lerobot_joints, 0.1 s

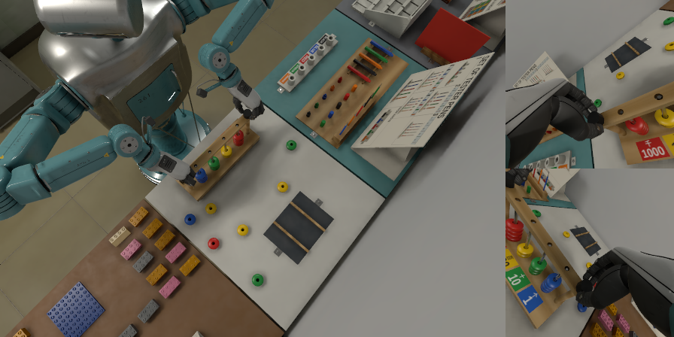R joints 141 49 -114 135 76 -63 74, 449 -144 1001, -1 1 -100, 96 28 0, 24, tips 15 25 124, 21 65 125, 4 64 125. L joints 138 35 -110 132 78 -85 111, 454 138 1001, 0 0 -100, -96 -28 0, 22, tips 15 -25 125, 21 -62 126, 4 -61 126. Torso joints 219. Base. Camera 771 -205 1882, -20 23 -95, 75 67 1
{"right_j1.pos": 140.7, "right_j2.pos": 49.3, "right_j3.pos": -114.2, "right_j4.pos": 134.8, "right_j5.pos": 76.3, "right_j6.pos": -63.3, "right_j7.pos": 74.2, "right_grip.pos": 25, "right_thumb_x.pos": 15.1, "right_thumb_y.pos": 25.4, "right_thumb_z.pos": 124.4, "right_index_x.pos": 21.2, "right_index_y.pos": 64.9, "right_index_z.pos": 125.5, "right_middle_x.pos": 4.3, "right_middle_y.pos": 63.7, "right_middle_z.pos": 125.1, "left_j1.pos": 138.5, "left_j2.pos": 35.0, "left_j3.pos": -110.0, "left_j4.pos": 131.5, "left_j5.pos": 78.3, "left_j6.pos": -84.8, "left_j7.pos": 111.2, "left_grip.pos": 23, "left_thumb_x.pos": 14.9, "left_thumb_y.pos": -24.5, "left_thumb_z.pos": 124.7, "left_index_x.pos": 21.5, "left_index_y.pos": -62.4, "left_index_z.pos": 126.1, "left_middle_x.pos": 3.9, "left_middle_y.pos": -61.1, "left_middle_z.pos": 126.3, "t1.pos": 219.1, "forward.pos": 0.0, "left.pos": 0.0, "turn_left.pos": 0.0}

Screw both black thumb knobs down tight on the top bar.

{"right_j1.pos": 140.7, "right_j2.pos": 49.0, "right_j3.pos": -114.2, "right_j4.pos": 134.8, "right_j5.pos": 76.2, "right_j6.pos": -63.6, "right_j7.pos": 74.8, "right_grip.pos": 23, "right_thumb_x.pos": 15.7, "right_thumb_y.pos": 30.2, "right_thumb_z.pos": 123.4, "right_index_x.pos": 21.1, "right_index_y.pos": 63.0, "right_index_z.pos": 124.3, "right_middle_x.pos": 4.3, "right_middle_y.pos": 61.7, "right_middle_z.pos": 124.9, "left_j1.pos": 138.4, "left_j2.pos": 35.3, "left_j3.pos": -110.0, "left_j4.pos": 131.7, "left_j5.pos": 78.0, "left_j6.pos": -84.5, "left_j7.pos": 110.6, "left_grip.pos": 6, "left_thumb_x.pos": 16.4, "left_thumb_y.pos": -42.8, "left_thumb_z.pos": 119.7, "left_index_x.pos": 20.5, "left_index_y.pos": -54.1, "left_index_z.pos": 122.6, "left_middle_x.pos": 3.9, "left_middle_y.pos": -57.9, "left_middle_z.pos": 123.7, "t1.pos": 219.0, "forward.pos": -0.1, "left.pos": 0.0, "turn_left.pos": 0.0}
